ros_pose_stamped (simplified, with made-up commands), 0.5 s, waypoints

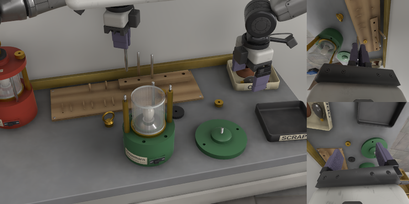R 240 -289 130, 0 1 -100, -98 -18 0, 87. L 346 32 214, 1 -1 -100, 88 -48 1, 7. Base. Camera -558 140 786, 74 -16 -65, -21 -98 0
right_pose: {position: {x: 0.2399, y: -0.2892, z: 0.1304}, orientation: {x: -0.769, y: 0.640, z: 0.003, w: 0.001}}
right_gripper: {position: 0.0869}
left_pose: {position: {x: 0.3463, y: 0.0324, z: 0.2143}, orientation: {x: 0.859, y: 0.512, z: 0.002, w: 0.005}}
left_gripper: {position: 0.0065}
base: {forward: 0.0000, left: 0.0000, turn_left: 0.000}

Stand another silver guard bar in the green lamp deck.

right_pose: {position: {x: 0.2397, y: -0.2886, z: 0.1304}, orientation: {x: -0.769, y: 0.640, z: 0.003, w: 0.001}}
left_pose: {position: {x: 0.2328, y: 0.0371, z: 0.2766}, orientation: {x: 0.941, y: 0.337, z: -0.001, w: 0.005}}
left_gripper: {position: 0.0042}
base: {forward: -0.0001, left: 0.0000, turn_left: 0.000}
